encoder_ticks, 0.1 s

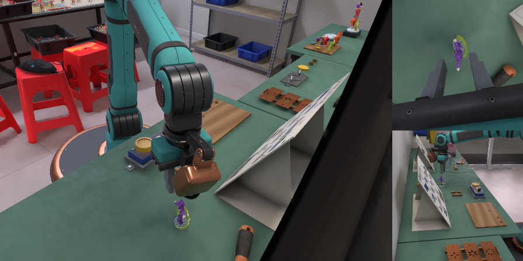R joints 48 8 96 0 75 -5, 515 -499 121, 0 0 -100, 67 74 0, 36. Camera 668 -917 570, -24 79 -57, 94 33 6
2590,2141,3144,2047,2906,1988,36

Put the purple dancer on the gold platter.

2588,2154,3143,2046,2890,2056,36
